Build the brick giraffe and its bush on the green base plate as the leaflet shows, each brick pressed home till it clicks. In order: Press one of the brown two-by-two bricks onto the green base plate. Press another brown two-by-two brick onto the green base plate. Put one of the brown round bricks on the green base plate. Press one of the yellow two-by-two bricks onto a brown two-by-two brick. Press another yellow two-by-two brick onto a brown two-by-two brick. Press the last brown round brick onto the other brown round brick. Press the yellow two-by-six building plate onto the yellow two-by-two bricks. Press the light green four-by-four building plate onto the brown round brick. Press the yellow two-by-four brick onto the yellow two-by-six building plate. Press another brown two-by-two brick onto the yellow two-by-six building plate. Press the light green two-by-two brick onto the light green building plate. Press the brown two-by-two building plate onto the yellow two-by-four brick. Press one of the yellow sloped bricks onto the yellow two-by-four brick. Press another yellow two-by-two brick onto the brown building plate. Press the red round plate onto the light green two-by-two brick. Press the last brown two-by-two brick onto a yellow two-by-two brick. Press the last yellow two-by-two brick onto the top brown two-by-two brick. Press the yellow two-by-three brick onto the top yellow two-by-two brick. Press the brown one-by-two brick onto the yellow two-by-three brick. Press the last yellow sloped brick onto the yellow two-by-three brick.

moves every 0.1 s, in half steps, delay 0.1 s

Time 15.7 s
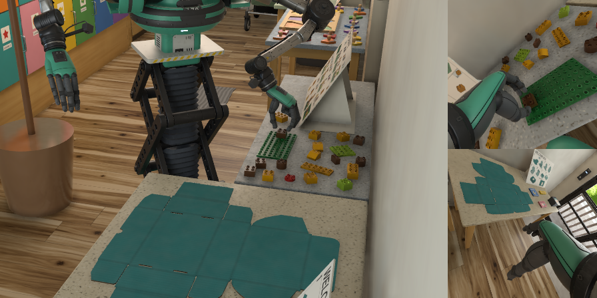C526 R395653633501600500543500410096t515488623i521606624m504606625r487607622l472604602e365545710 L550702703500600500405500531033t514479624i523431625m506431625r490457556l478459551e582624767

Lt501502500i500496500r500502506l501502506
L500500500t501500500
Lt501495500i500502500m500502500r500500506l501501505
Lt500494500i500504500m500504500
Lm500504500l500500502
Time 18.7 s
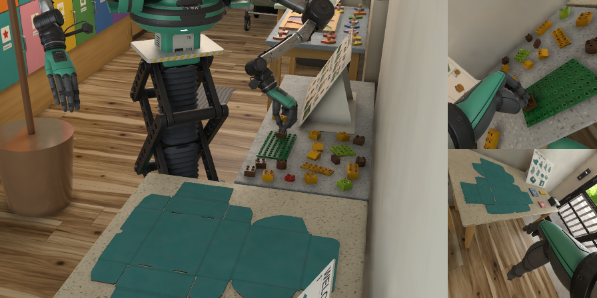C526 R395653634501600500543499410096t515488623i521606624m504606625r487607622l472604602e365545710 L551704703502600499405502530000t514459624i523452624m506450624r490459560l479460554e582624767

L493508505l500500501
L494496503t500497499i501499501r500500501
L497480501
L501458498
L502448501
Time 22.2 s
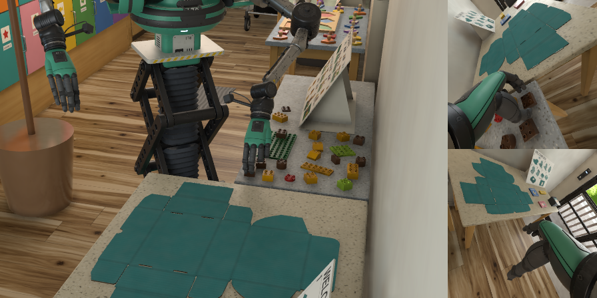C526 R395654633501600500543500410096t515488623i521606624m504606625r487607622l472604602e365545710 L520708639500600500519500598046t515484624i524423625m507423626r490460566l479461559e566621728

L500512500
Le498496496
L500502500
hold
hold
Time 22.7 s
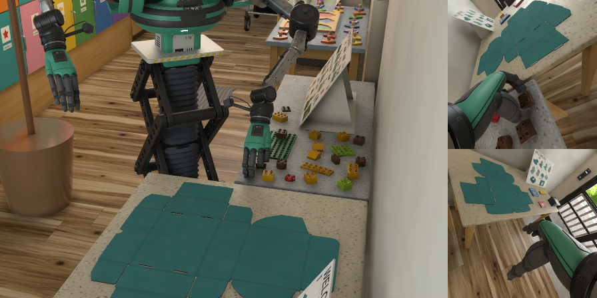C526 R395653633501600500543500410096t515488623i521606624m504606625r487607622l472604602e365545710 L520710639500600500519500598046t515484624i524423625m507423626r490460566l479461559e565622727

Lt500497500i500503500m500503500
Lt500495500i500505500m500505500
Lt500495500m500506500
Lt500496500i500505500m500506500
Lt500496500i500505500m500506500
Lt500496500i500505500m500506500
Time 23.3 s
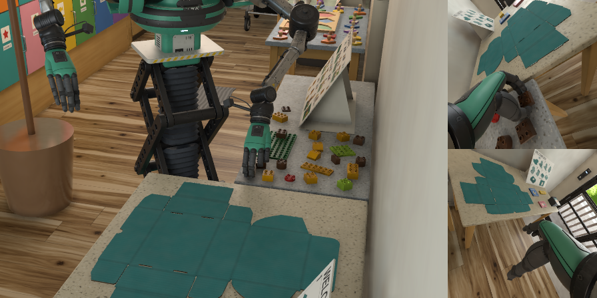C526 R395653633501600500543500410096t515488623i521606624m504606625r487607622l472604602e365545710 L520710639500600500519500598034t515479624i524429625m507430626r490460566l479461559e564622727

Lt500496500i500505500m500506500
Lt500501500i500505500m500501500
Lt500499500i499501500m500502499
Lt501486497i499505498m499506497r500500499l500500499
Lt502474493i498509497m499512496r500500497l500500497
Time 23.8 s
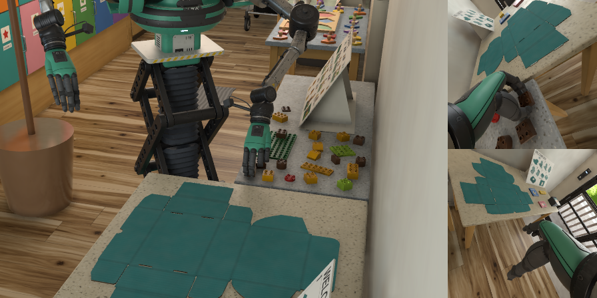C526 R395653633501600500543500410096t515488623i521606624m504606625r487607622l472604602e365545710 L520710639500600500519500598030t515478625i524434626m507434626r490460566l479461559e564622727

Lt503467488i498514495m499515493
Lt503469489m499515494r500500497
Lt503469489i498515495m499516493r500500497l501499498
Ll501499498
Lr500500497l501499498
Lr500500497l500500498
L500494500
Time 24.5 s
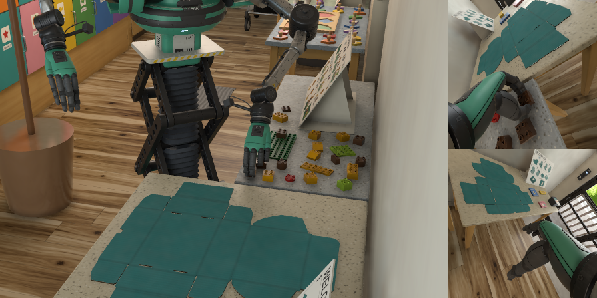C526 R395653633501600500543500410096t515488623i521606624m504606625r487607622l472604602e365545710 L520710639500600500519500598026t515475624i523434625m506434625r491460561l479460555e564622727

L499474502r499499497l500500498
L503454506500494500500
L515450534502478501500
L531456563502458501500t502469489r500499499l500499499
L538470579500444500500
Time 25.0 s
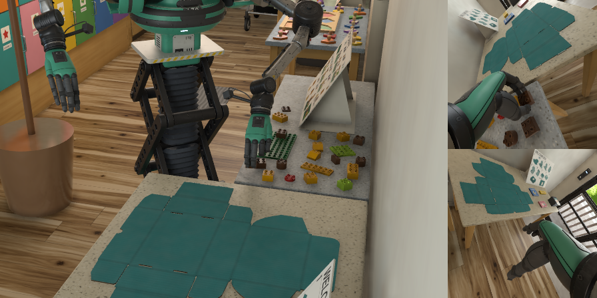C526 R395654633501600500543500410096t515488623i521606624m504606625r487607622l472604602e365545710 L522703642500600500512500599026t515475624i523434625m506434625r490460557l479459552e569619731

L540484580500436500500e531510554
L539492577500432500500r500498499e521512544
L537496574502432501500e513514537
L535500573502432501500e507516532
L535500573503432499500e504516525
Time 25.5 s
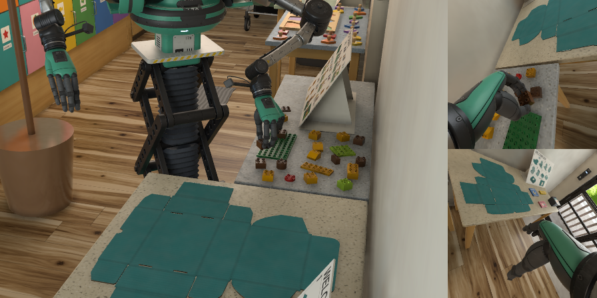C526 R395653633501600500543500410096t515488623i521606624m504606625r487607622l472604602e365545710 L532698662499600499456501590026t515475624i523434625m506434625r490458556l478459551e577622745

L537500576503432499500e504516525
L538502579501434498500e505514528
L536506578501442498500
L533512572503450499500
L524522551503466499500
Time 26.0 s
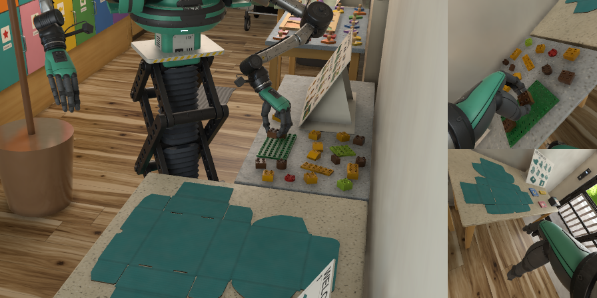C526 R395653633501600500543500410096t515488623i521606624m504606625r487607622l472604602e365545710 L541697680500600498416501554026t515475624i523434625m506434625r490457556l478459551e579625753

L512528527502480501500
L505520512
L502508504501496498500
hold
hold
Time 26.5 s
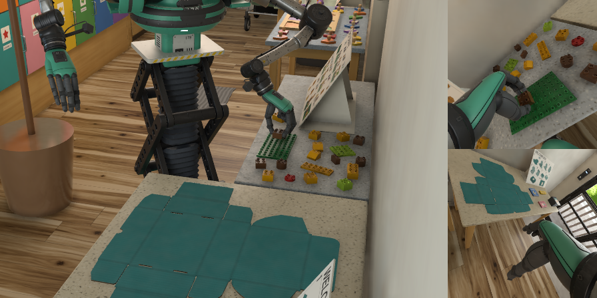C526 R395653633501600500543500410096t515488623i521606624m504606625r487607622l472604602e365545710 L545702689500600498406501534026t515475624i523434625m506434625r490457556l478459551e579628757

L499512497503500499500
L500524496504498498500
L500524496t501470489m500516494
L501518498
L500514500
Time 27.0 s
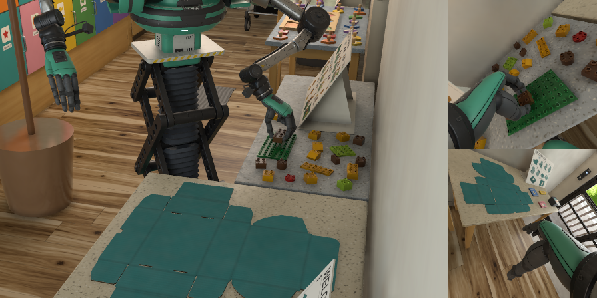C526 R395653633501600500543500410096t515488623i521606624m504606625r487607622l472604602e365545710 L545706689502600500405501532026t514475624i523434625m506434625r490457556l478459551e577630755

L500514500
L500516500
L502522501e497504494
L502526501
L501530503t506469490
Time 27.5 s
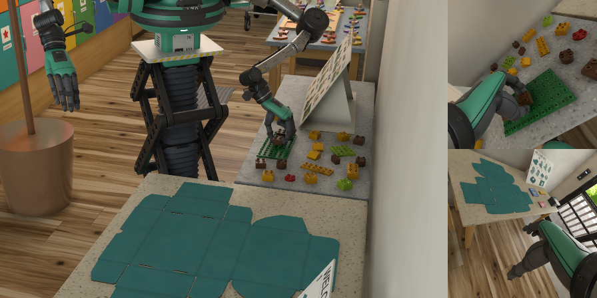C526 R395653634501600500543499410096t515488623i521606624m504606625r487607622l472604602e365545710 L546708688502600499405502532025t512475624i523435625m506434625r490457556l478459551e576631754

hold
hold
L501520503
L501514503
hold
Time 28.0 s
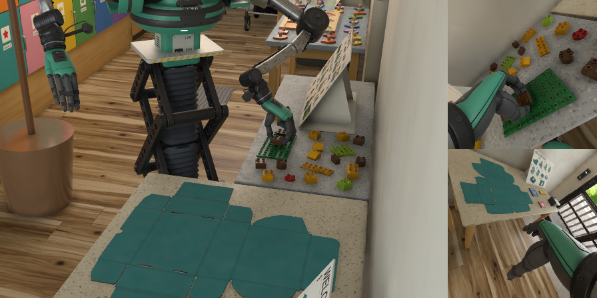C526 R395653634501600500543499410096t515488623i521606624m504606625r487607622l472604602e365545710 L546708688502600499405502532025t512475624i523435624m506435625r490457556l478459551e576631754

hold
hold
L499508502t504476493i499510497m499512496
L499500502t501492499i500504500m500504499
L499500502t500501500i500499500m500500499
L499498502t500501500m500499500
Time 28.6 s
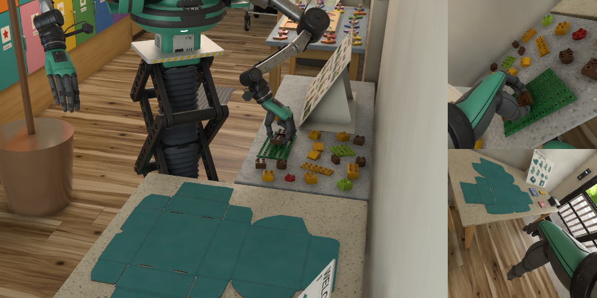C526 R395653633501600500543500410096t515488623i521606624m504606625r487607622l472604602e365545710 L546708688502600500405502532027t513477624i523435625m506434625r490457556l478459551e577631754

L499496502t500501500i500498500m500498500
L499492502t500502500i500498500m500498500
Lt500504500i500495500m500494500r500501501l500501501
Lt501503500i500494500r500503503l501502503
Lt502501500i500496500r500502506l500502505
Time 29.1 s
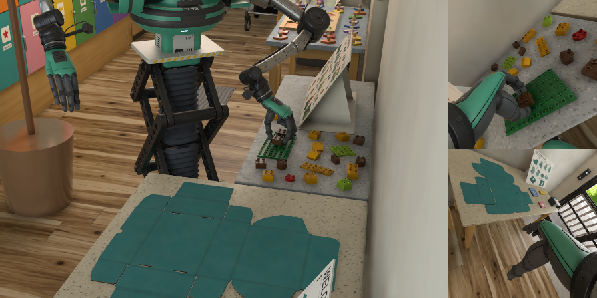C526 R395653633501600500543500410096t515488623i521606624m504606625r487607622l472604602e365545710 L545707689502600500405502532036t512480624i523430625m506429625r490458556l478459552e577630755

Lt502499500r500501504l500501503
Lt502495500i501501501m500503500r500500507l500500506
Lt501494500i501503501m500505500
Lt501495500i500504500m500505500
Lt500496500i500506500m500505500
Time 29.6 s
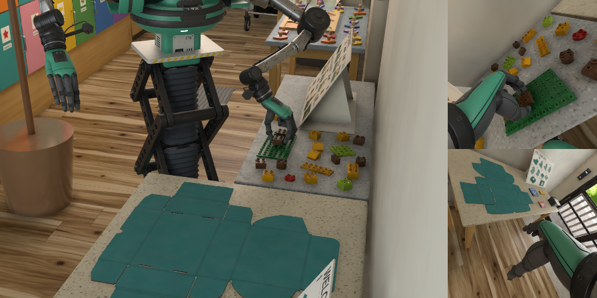C526 R395653633501600500543500410096t515488623i521606624m504606625r487607622l472604602e365545710 L545707689502600500405502532032t515476624i524429626m506430625r490460565l478461559e577630755

Lt500501500i500506500m500501500
Lt500499500i500501500
Lt501487497i499504498m500505498r500500499l500500499
Lt503474493i498509497m499511496r500500497l501500497
Lt504468489i498514496m499515494
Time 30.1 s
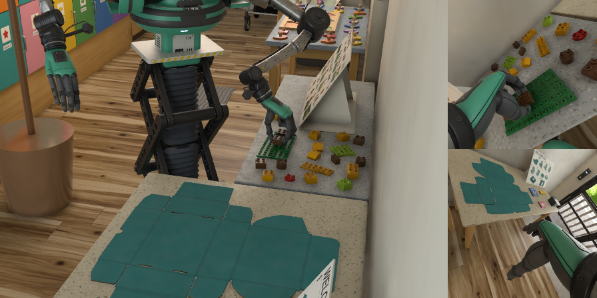C526 R395653633501600500543500410096t515488623i521606624m504606625r487607622l472604602e365545710 L545707689502600500405502532029t515476624i524432625m506432625r490460566l478461560e577630755

Lt503471489i498515496r500500497
Lt503470489i498516495m500516494r500500497l500500498
Lt503471489l500500498
Lr500500497l500500498
L500498500r500500497l501499498
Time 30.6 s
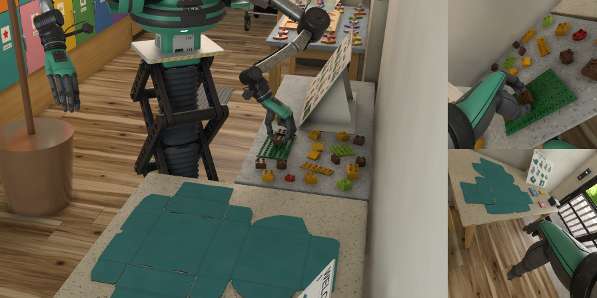C526 R395653633501600500543500410096t515488623i521606624m504606625r487607622l472604602e365545710 L545707689502600500405502532026t515473624i523432625m506433625r490460561l479460556e577630755

L500496500
L500494500r500499497l500499498
L497494498501500498500
L495498497501502494500
L495502497t502471489r499499499l500499498
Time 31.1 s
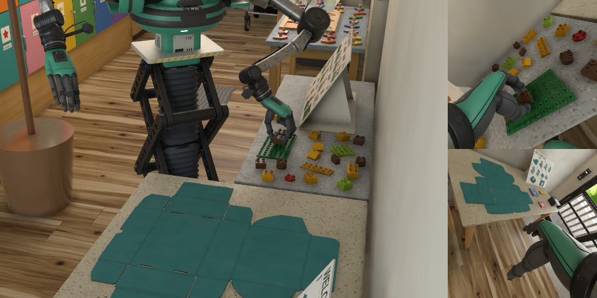C526 R395653633501600500543500410096t515488623i521606624m504606625r487607622l472604602e365545710 L545706688503600500405502533026t515473624i523432625m507433625r491459557l479459552e577630754

L498506499
L499508502
L501506503r500498499
L502504501
hold
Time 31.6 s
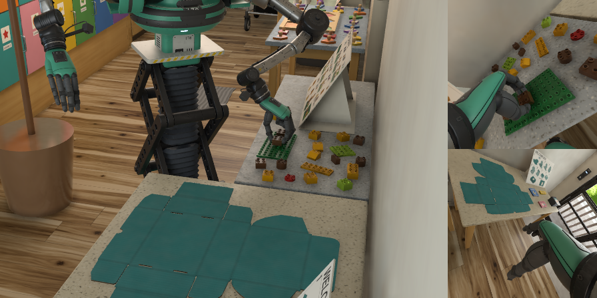C526 R395653633501600500543500410096t515488623i521606624m504606625r487607622l472604602e365545710 L545707688504600500406504533026t515473624i523432625m507433625r490457556l478458551e576631753

L500502500
hold
L500504500
L500510500
L500518500
L500522500
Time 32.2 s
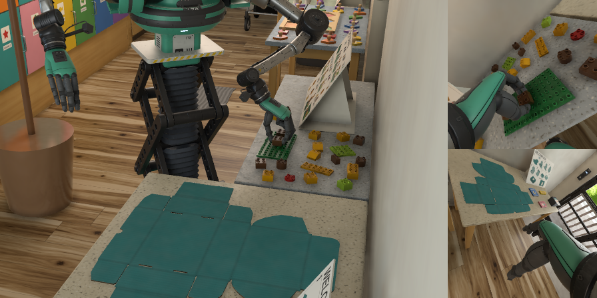C526 R395653634501600500543499410096t515488623i521606624m504606625r487607622l472604602e365545710 L545708688505600500406504533026t515473624i523433625m507433625r490457556l478458551e576631753

L500520500
hold
hold
L501514503
L499510502
L499508502
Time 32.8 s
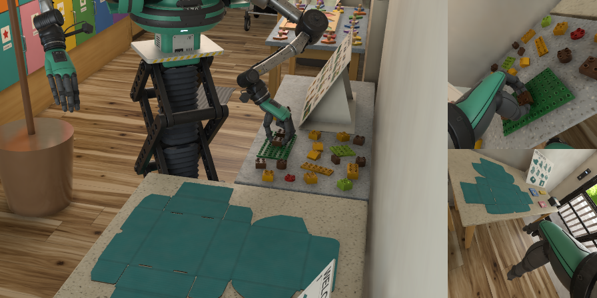C526 R395654634501600500543499410096t515488623i521606624m504606625r487607622l472604602e365545710 L545708688505600500406504533026t514473624i523433625m506433625r490457556l478458551e575632753

hold
hold
L500504500t502477493i499512497m499512496e500494496
L500500500t501492498i500504499m500504499
L500498500t500501500i500499500m500499500
L500494500t500501500i500499500
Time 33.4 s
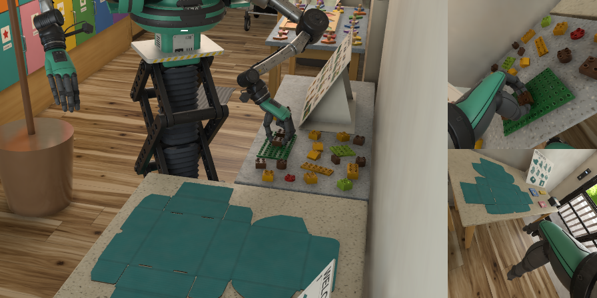C526 R395653634501600500543500410096t515488623i521606624m504606625r487607622l472604602e365545710 L545708688505600501406504533026t515474624i523432625m506433625r490457556l478458551e576631753

L500476500t500501500i500498500m500498500
L499458493500502500500t500502500i500498500m500498500
L500450459499512502500t500506500i500495500m500494500r500501501l500501501
L500454422501524503500t500508500i500492500m500492500r500501502
L502470395500534504500i500494500r500502506l500501504e495476456
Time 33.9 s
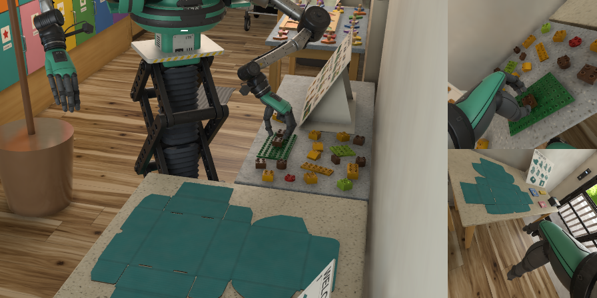C526 R395653633501600500543500410096t515488623i521606624m504606625r487607622l472604602e365545710 L545702687504600501406504535032t515477624i523429625m506430626r490457556l478458551e577628752

L502486386500538504500r500501504l500501503e490480453
L502498391498534503500r500503504l501502506e483488453
L501506404498530503500r500501505l501501504
L501520436498520503500l501501504
L501528466499512502500
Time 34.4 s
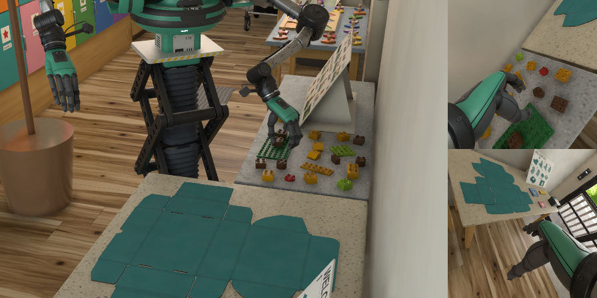C526 R395653633501600500543500410096t515488623i521606624m504606625r487607622l472604602e365545710 L545698657501600501422500563047t515484624i523423625m506422626r490460563l479461557e573625740

L500522488r500500502l500500502
Lr500500501l500500501
L502502501
hold
L500502500
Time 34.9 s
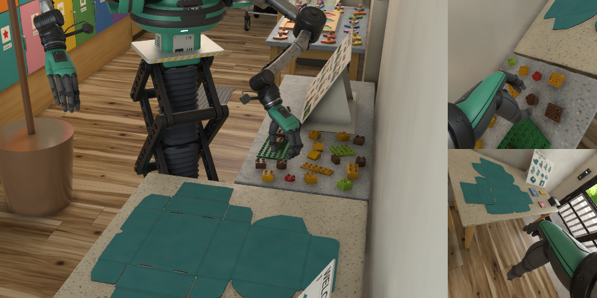C526 R395653633501600500543500410096t515488623i521606624m504606625r487607622l472604602e365545710 L545702653500600500426500567047t515484624i523423625m506422626r490460566l479461560e571626738

L500516496
L502530492
L501534494
L499530497
L500520500
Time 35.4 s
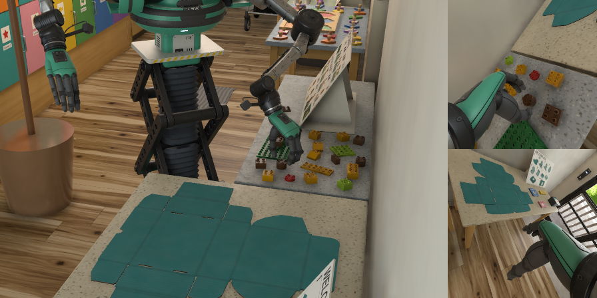C526 R395653633501600500543500410096t515488623i521606624m504606625r487607622l472604602e365545710 L545707651500600501426500567047t515484624i523423625m506422626r490460566l479461560e569628737

L500512500
L500506500
hold
hold
hold
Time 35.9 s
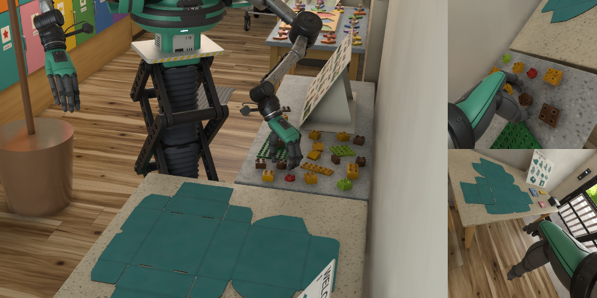C526 R395653633501600500543500410096t515488623i521606624m504606625r487607622l472604602e365545710 L545710651500600500426500567047t515484624i523423625m506422626r490460566l479461560e568630737

Lt500495500i500505500m500505500
hold
Li500505500m500506500
Lt500496500i500505500m500506500
Li500505500m500506500
Lt500497500i500505500m500506500
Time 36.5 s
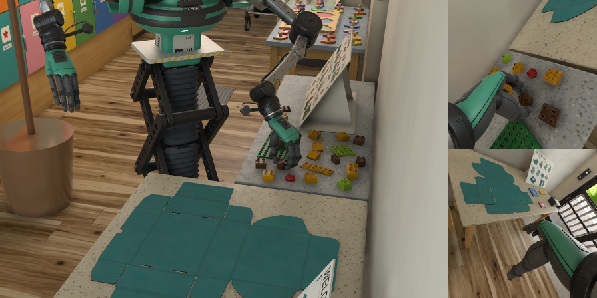C526 R395653633501600500543500410096t515488623i521606624m504606625r487607622l472604602e365545710 L545710651500600500426500567034t515479624i523430625m506430626r490460566l479461560e568630737

Lt500497500i500505500m500506500
Lt500496500i500505500m500506500
Lt500501500i500503500m500506500
Lt501489498i499505499m500505498r500500499l500500499
Lt502477494i499509497m499509495r500500497l501500497
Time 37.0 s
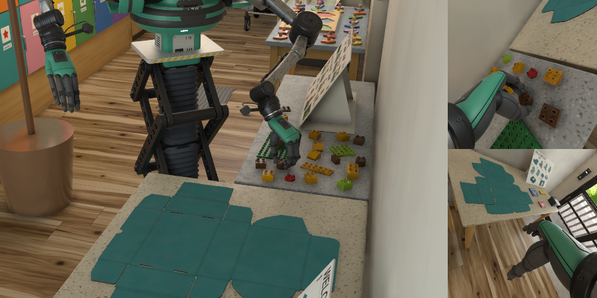C526 R395653633501600500543500410096t515488623i521606624m504606625r487607622l472604602e365545710 L545710651500600500426500567027t515478625i524435626m506437626r490460566l479461560e568630737

Lt503467489i498513495m499512493
Li498514495m499513493r500500497
Lt503469489i498516495m500515494r500500497l501500497
hold
Lr500500497
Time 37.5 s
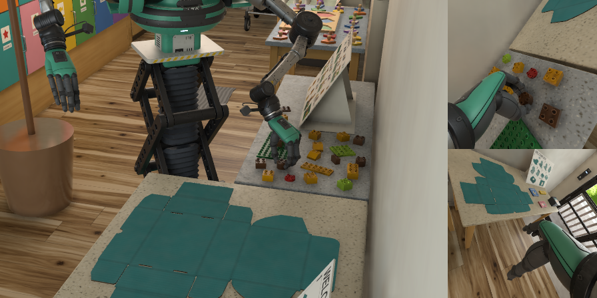C526 R395653633501600500543500410096t515488623i521606624m504606625r487607622l472604602e365545710 L545710651500600500426500567024t515474624i524435625m507437625r490460562l480461556e568630737

Lm499516493r500500497l500500498
L499484502
L499458502e515478502
L496442523499488502500r499499498l500499499e522476510
L489444560498468503500e523486524
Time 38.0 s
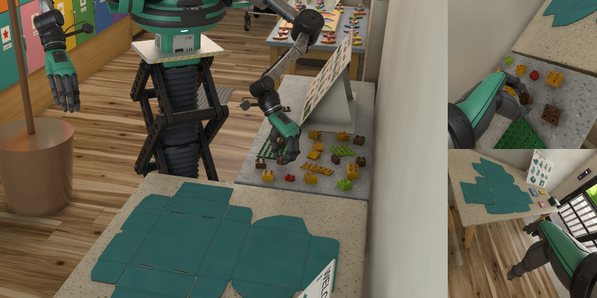C526 R395654633501600500543500410096t515488623i521606624m504606625r487607622l472604602e365545710 L545704652500600500425500566024t515475624i524435625m507437626r491460559l479461553e569628737

L482460589496456502500e518502533
L480482597496452502500r500499499l500499499e512512532
L484506581499460502500
L490524550502474501500
L494528522502486501500r500498499l500499499
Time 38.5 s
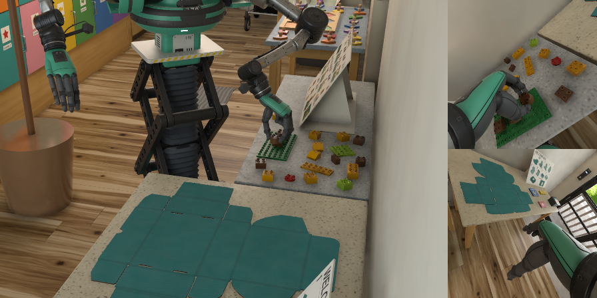C526 R395653634501600500543500410096t515488623i521606624m504606625r487607622l472604602e365545710 L541699672498600496407500536024t515475624i524436625m507437626r490459557l478459552e574628745

hold
hold
hold
L499512497504498498500
L499524493507494495500
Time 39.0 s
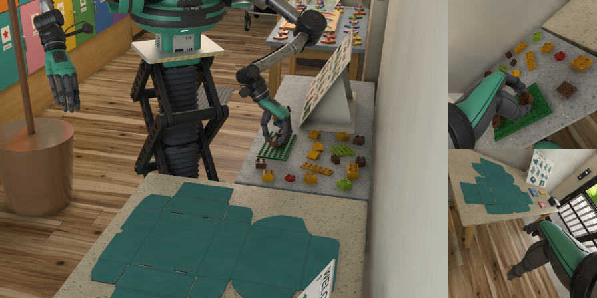C526 R395653633501600500543500410096t515488623i521606624m504606625r487607622l472604602e365545710 L541702674498600496405499532024t515475624i524436625m507437626r490457556l478458551e573630745

L500526496
L501520498501498498500
L500516500
L500514500
L500514500
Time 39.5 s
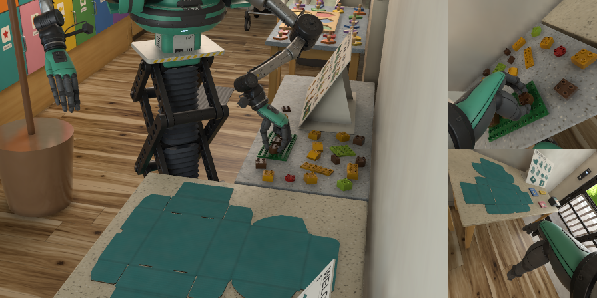C526 R395653633501600500543500410096t515488623i521606624m504606625r487607622l472604602e365545710 L541708673501600499404501529024t515475624i524436625m507437626r490457556l478458551e569633743

L502520501
L502524501
L501524503
hold
hold
L501518503
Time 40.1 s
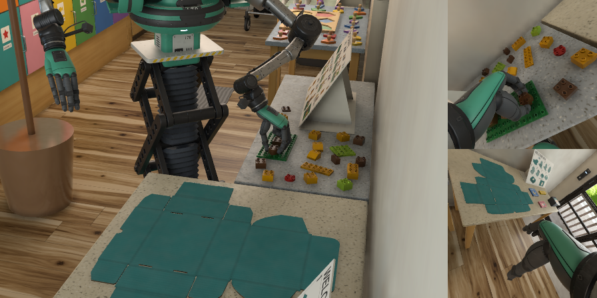C526 R395653634501600500543499410096t515488623i521606624m504606625r487607622l472604602e365545710 L541709673501600498404501529023t515475624i524436625m507437625r490457556l478458551e569634743

L501514503
L501512503
hold
hold
L502506501t501484496i499508498m499508497
L502500501t499500500i500501500m500501500e502494497
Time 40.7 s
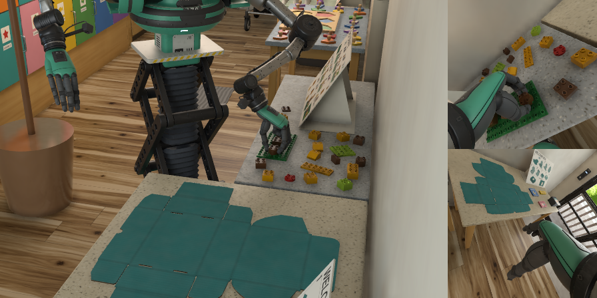C526 R395653634501600500543499410096t515488623i521606624m504606625r487607622l472604602e365545710 L541709673501600499404501529023t515475624i524436625m507437626r490457556l478458551e569634743

L502498501t500501500i500499500m500499500
L499494502t500501500i500498500m500498500
L501478503t500501500i500497500m500498500
L506458506501502498500t500502500i500497500m500497500
L533452528505508498500t500507500i499492500m500490500r500500503l500501503
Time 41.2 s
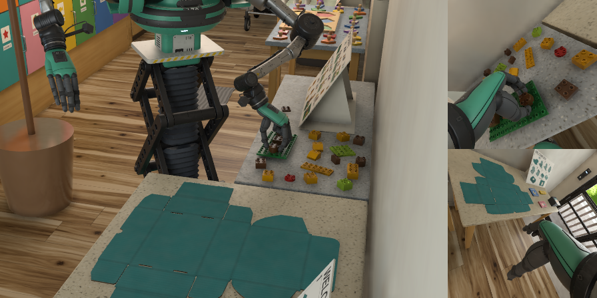C526 R395653633501600500543500410096t515488623i521606624m504606625r487607622l472604602e365545710 L541705673501600499404501529029t515478624i525433626m507434626r490457556l478458551e570633743

L563456554508512498500t500511500i499488500m500485500r500501504e553456560
L581470571511516497500i499488500m499486500r500502507l501502506e559450579
L586484576515520494500t500505500m499492499l500501504e549452588
L586494579517522494500r500500504l500500503e538454591
L586496576515522494500r500500502l500500502e530454593
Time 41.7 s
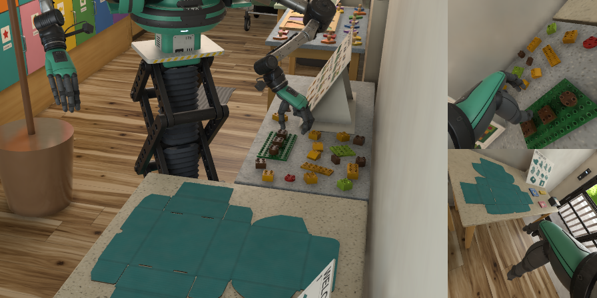C526 R395653633501600500543500410096t515488623i521606624m504606625r487607622l472604602e365545710 L559697689505599509409501543055t515488624i524419626m506418625r490459563l478460557e582622759

L580504573513518493500r500500502e521460588
L571508565510514494500e511466573
L551518545506510497500r500500502l501500501
L528528523504506498500
L513522510
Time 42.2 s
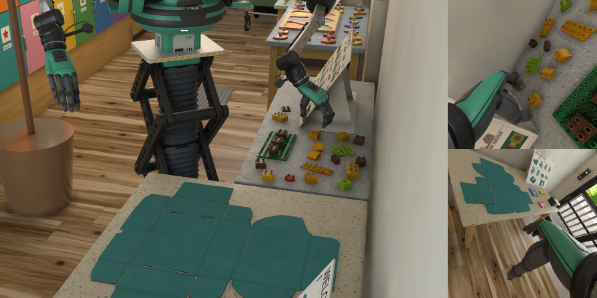C526 R395653634501600500543500410096t515488623i521606624m504606625r487607622l472604602e365545710 L577699705511598517416500554055t515489624i523419626m506418625r490459565l478460558e587613779

Ll500501501
hold
hold
L498516499t500497500i500503500m500502500
L498532496t500495500i500505500m500505500
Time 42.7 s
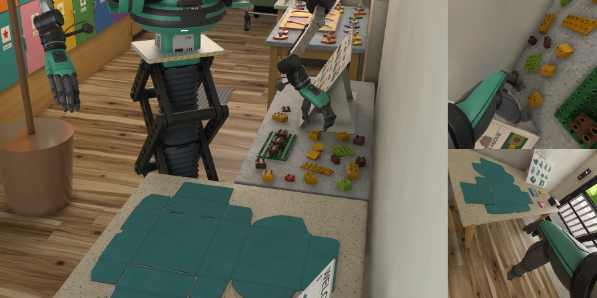C526 R395653633501600500543500410096t515488623i521606624m504606625r487607622l472604602e365545710 L578702706512598517417500555055t515488624i523419626m506418625r490459566l479461560e586613779

L498538496
L499534497500502500500t500496500i500505500m500505500
L500522500t500496500i500506500m500505500
L500510500t500496500i500506500m500505500
L500502500t500496500i500506500m500505500
